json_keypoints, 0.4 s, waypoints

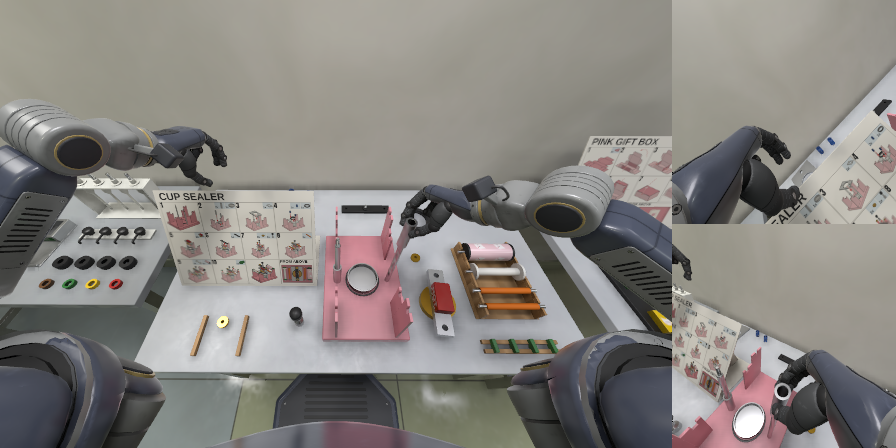R 393 -156 1038, -7 45 -89, 99 17 1, 15, tips 14 30 124, 23 60 125, 6 61 126, -10 43 56, -22 42 51. L 502 270 1095, 25 -7 -97, -93 25 -26, 38, tips 15 -20 124, 23 -73 126, 6 -73 125, -10 -41 66, -21 -39 59. Base. Head 0 52. Camera 108 0 1413, 61 0 -79, 0 -100 0
{"right": {"points": [400.9, -210.0, 1144.9, 375.6, -158.8, 1037.9, 410.5, -152.7, 1038.4], "thumb": [13.9, 29.8, 123.9], "index": [23.0, 59.6, 125.5], "middle": [5.5, 60.9, 125.5], "ring": [-9.8, 42.6, 55.9], "little": [-22.1, 42.0, 51.0]}, "left": {"points": [471.8, 277.9, 1211.4, 474.7, 277.3, 1087.9, 529.2, 262.6, 1103.1], "thumb": [14.9, -19.9, 124.3], "index": [23.4, -73.5, 125.8], "middle": [6.4, -73.1, 125.3], "ring": [-9.9, -40.6, 65.8], "little": [-21.4, -38.9, 59.4]}, "base": [0.0, 0.0, 0.000], "head": [0.000, 0.908]}

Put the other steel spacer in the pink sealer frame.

{"right": {"points": [401.2, -209.4, 1138.1, 382.9, -158.0, 1030.7, 403.5, -154.4, 1030.9], "thumb": [16.1, 54.7, 115.0], "index": [21.7, 47.0, 120.6], "middle": [5.8, 49.7, 120.4], "ring": [-9.9, 42.1, 55.9], "little": [-21.6, 41.3, 51.2]}, "left": {"points": [471.9, 277.8, 1211.4, 474.8, 277.2, 1087.9, 529.2, 262.5, 1103.1], "thumb": [15.1, -19.7, 124.2], "index": [23.4, -73.6, 125.9], "middle": [6.5, -73.2, 125.3], "ring": [-9.9, -40.6, 65.1], "little": [-21.2, -38.8, 59.4]}, "base": [0.0, 0.1, 0.000], "head": [-0.003, 0.906]}
